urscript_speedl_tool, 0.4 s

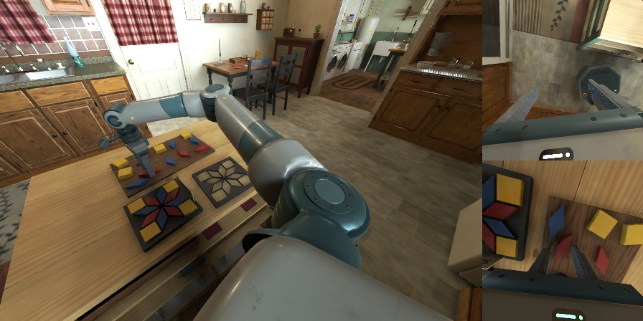R -409 502 509, 0 100 0, -75 0 66, 49. L -504 282 -290, 0 100 0, 52 0 85, 128. Base. Head -59 41. Camera 540, 0 66 75, 100 0 0

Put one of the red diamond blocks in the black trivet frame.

speedl(in_tool([0.000, 0.000, 0.004, 0.00, 0.00, -0.01]), a=5) # right
rq_move(157) # right
speedl(in_tool([0.000, 0.000, 0.000, 0.00, 0.00, 0.00]), a=5) # left
rq_move(0) # left
set_base([0.000, 0.000, 0.000])
set_head([0.00, 0.00])
